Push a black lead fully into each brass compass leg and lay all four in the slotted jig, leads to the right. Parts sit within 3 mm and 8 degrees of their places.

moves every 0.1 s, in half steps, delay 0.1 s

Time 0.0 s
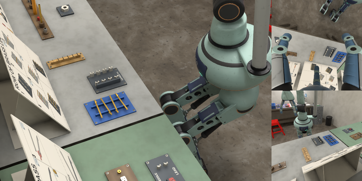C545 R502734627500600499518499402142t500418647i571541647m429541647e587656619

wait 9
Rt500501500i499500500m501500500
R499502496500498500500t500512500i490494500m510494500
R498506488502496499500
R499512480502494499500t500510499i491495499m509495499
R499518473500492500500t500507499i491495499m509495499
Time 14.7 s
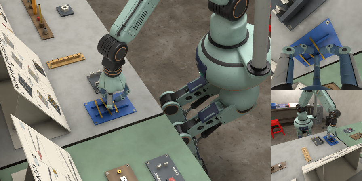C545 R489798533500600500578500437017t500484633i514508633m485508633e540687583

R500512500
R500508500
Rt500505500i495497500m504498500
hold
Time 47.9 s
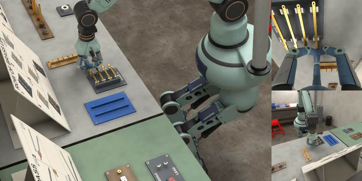C545 R464799580500600500401500514000t500494633i506503633m494504633e530686603

R503498495t500502498i496498497m505497496
Rt500501499i499499499m502498498
Rt500494500i505503500m496502499
Rt500493500m495503499
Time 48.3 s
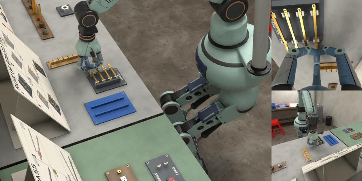C545 R464798579500600500401500514000t500494633i506503633m494504634e531686603

Ri505503500
hold
Ri501501500
R498500501495500497500
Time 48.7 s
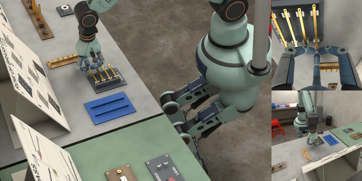C545 R464798579500600500401500514010t500487633i511506632m489507632e531686603

R498500501487498493500
R498500501478496489500
R498500501471496487500
R498500504469496487500
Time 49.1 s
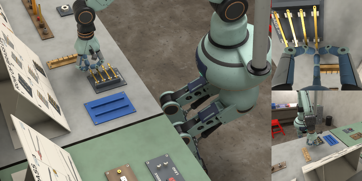C545 R464798578505599491401506512011t500487633i512507632m489507633e529687605

R498500504470496488500
R499498498476496489500
R502500496481496492500
R502500493
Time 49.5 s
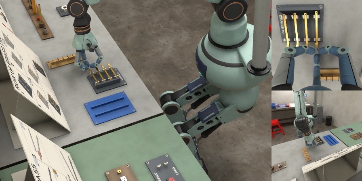C545 R464798578514594471402517506011t500487633i512507632m489507633e526690610

R504500492
R504500492
R504500492
R504500492
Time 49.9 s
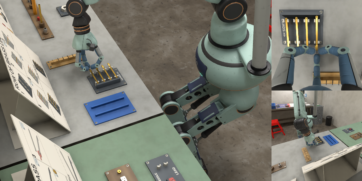C545 R465798576516593466402518505011t500487633i512507632m489507633e525690610

R503500495
R503500495
Rm501499500
R502500496
